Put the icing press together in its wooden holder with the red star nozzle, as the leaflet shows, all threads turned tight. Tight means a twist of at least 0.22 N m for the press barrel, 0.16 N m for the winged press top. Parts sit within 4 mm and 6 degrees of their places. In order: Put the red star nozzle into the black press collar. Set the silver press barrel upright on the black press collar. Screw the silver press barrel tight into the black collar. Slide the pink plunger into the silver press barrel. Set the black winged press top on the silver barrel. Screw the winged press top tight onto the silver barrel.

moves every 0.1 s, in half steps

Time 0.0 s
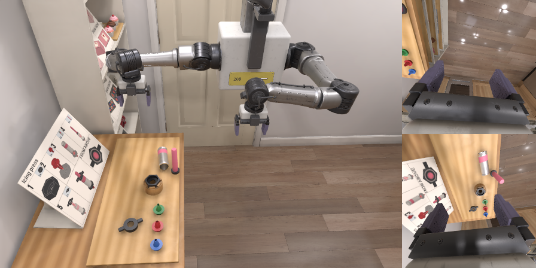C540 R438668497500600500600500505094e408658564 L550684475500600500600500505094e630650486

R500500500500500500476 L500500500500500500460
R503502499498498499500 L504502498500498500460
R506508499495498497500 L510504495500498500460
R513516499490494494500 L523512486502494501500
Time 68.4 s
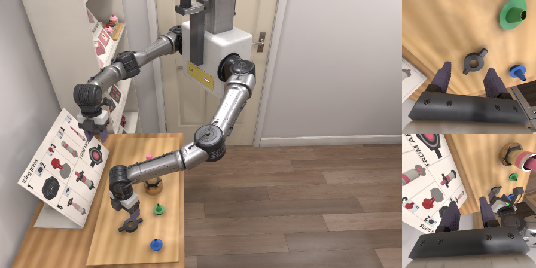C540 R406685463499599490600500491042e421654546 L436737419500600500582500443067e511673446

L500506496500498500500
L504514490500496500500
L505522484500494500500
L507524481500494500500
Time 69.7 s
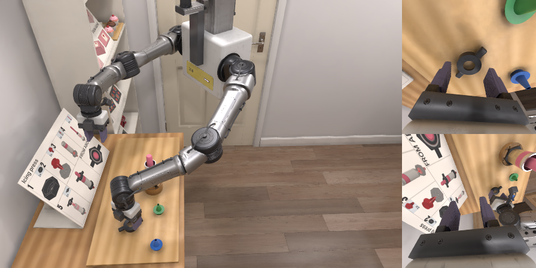C540 R406685463499599490600500491042e421654546 L437746414500600500586500449067e508678448

L499542502500498500500
L500536500
L500522500
L501510498
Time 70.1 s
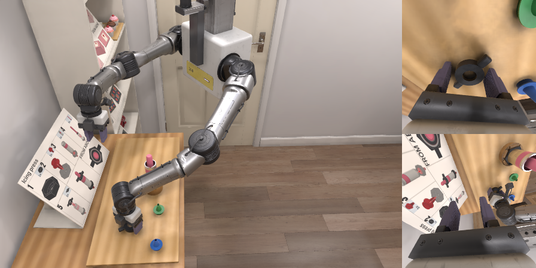C540 R406685463499599490600500491042e421654546 L437752415500600500586500449067e506682450

hold
L500500500
hold
L500500500500500500482
hold
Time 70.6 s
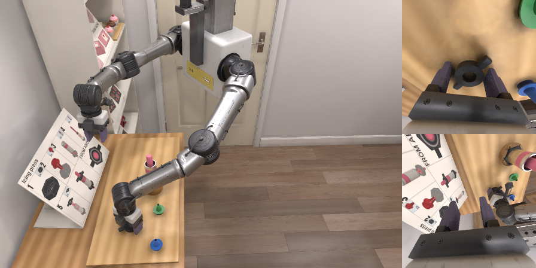C540 R406685463499599490600500491042e421654546 L437753414500600500586500449067e506682451

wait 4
L500500500500500500495
hold
hold
hold
L500498500
L500490500
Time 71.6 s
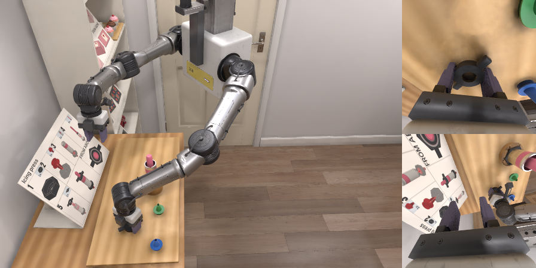C540 R406685463499599490600500491042e421654546 L437753415500600500586500449053e506682451

L502478501500496500500
L501456506500490500500
L504434512500484500500e529458476
L508414521500480500500
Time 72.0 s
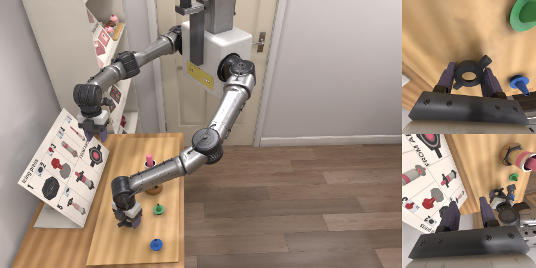C540 R406685463499599490600500491042e421654546 L437745416500600500589500455053e510677447

L511406531501476498500
L514404542501474498500
L515404552502476501500
L518408558502476501500
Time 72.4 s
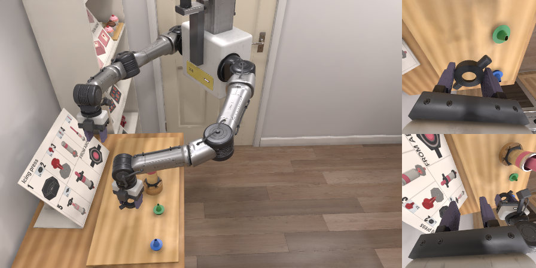C540 R406685463499599490600500491042e421654546 L440725424500600500596500471053e519667442

L520412562501476498500e536460487
L522420570501476498500e532462490
L523426576501476498500e531462491
L528436584503474499500
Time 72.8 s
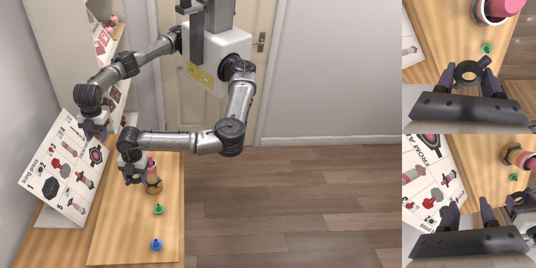C540 R406685463499599490600500491042e421654546 L444709436500600499599500487053e527659439

L528446588503472499500
L527464585501470498500
L526482580501468498500
L518502561500470500500
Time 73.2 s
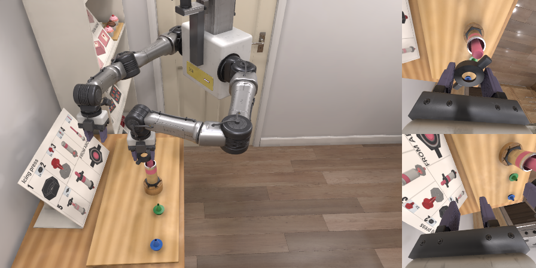C540 R406685463499599490600500491042e421654546 L451699456500600500599500510053e531656439

L513516539502476501500
L506520520503486499500
L502514508500494500500
L499506502500498500500
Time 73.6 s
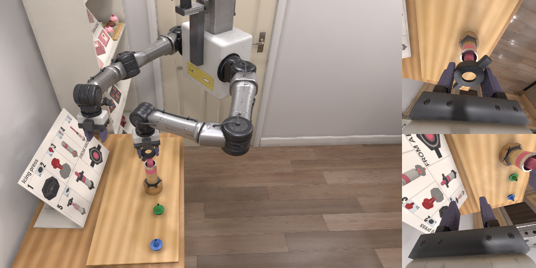C540 R406685463499599490600500491042e421654546 L453702461500600500598500522053e531658439

hold
hold
L500500500
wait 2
L500512500
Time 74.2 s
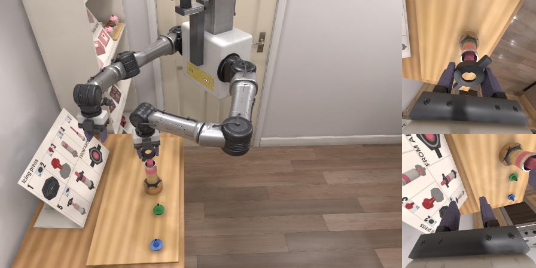C540 R406685463499599490600500491042e421654546 L452702461500600500597500522053e531658439

L503526499
L503540499
L500546500502500501500
L499542497510500504500
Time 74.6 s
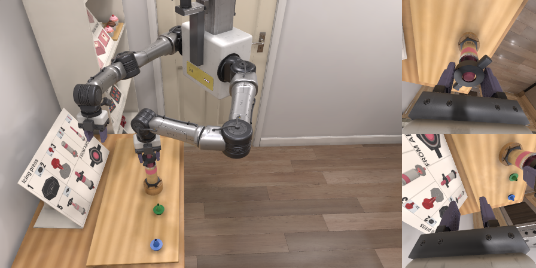C540 R406685463499599490600500491042e421654546 L453708461500600500597500522053e532662439

L500534496518500504500
L503522495518500504500
L501512498
L499504502504500500500
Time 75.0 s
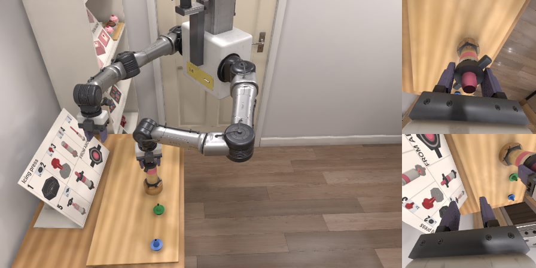C540 R406685463499599490600500491042e421654546 L453715460497599511597500522053e534665439

L499502506e497496501
L499502506e497496501
L499502506498500499500e496494500
L501504503494500499500
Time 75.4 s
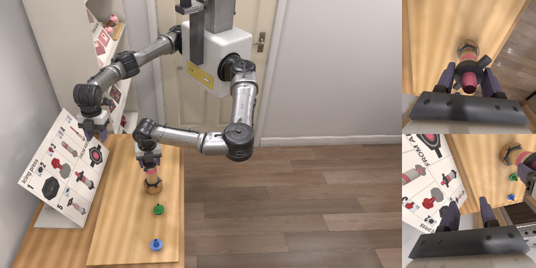C540 R406685463499599490600500491042e421654546 L453715461498599512597500522053e534664439

L502504501489500498500
L500504500485500498500
L498504499483500497500
L498502499
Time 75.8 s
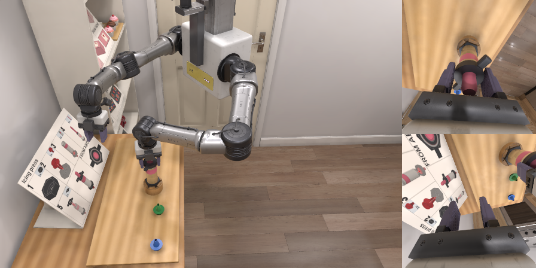C540 R406685463499599490600500491042e421654546 L453716461499600503597500522053e532664439

L500502500496500500500
hold
L500502500
L500502500500506500500
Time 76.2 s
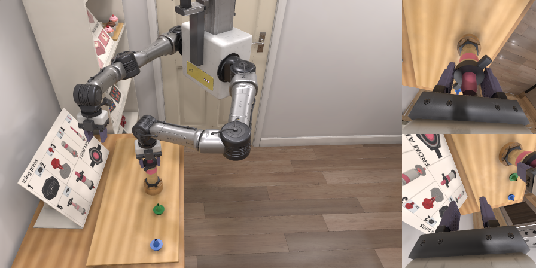C540 R406685463499599490600500491042e421654546 L453716461500600500597500522053e531663439

L500504500500534500500
L500504500500566500500
L500504500500592500500
L500504500500608500500e497496501
